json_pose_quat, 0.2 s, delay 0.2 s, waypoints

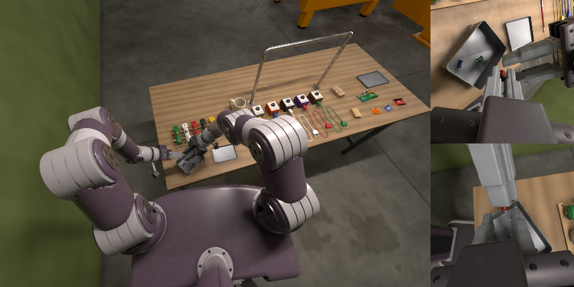R 389 93 147, -16 69 -71, 98 22 0, 28. L 388 131 160, 21 -69 -69, -34 -71 61, 9. Camera 7 -6 957, 47 -6 -88, -12 -99 0
{"right": {"position": [0.389, 0.093, 0.147], "rotation": [0.299, -0.578, -0.721, -0.237], "gripper": 0.028}, "left": {"position": [0.388, 0.131, 0.160], "rotation": [0.357, 0.911, -0.124, 0.166], "gripper": 0.009}}

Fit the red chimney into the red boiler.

{"right": {"position": [0.399, 0.028, 0.181], "rotation": [0.258, -0.589, -0.739, -0.201]}, "left": {"position": [0.451, 0.098, 0.147], "rotation": [0.243, 0.953, -0.135, 0.121], "gripper": 0.000}}
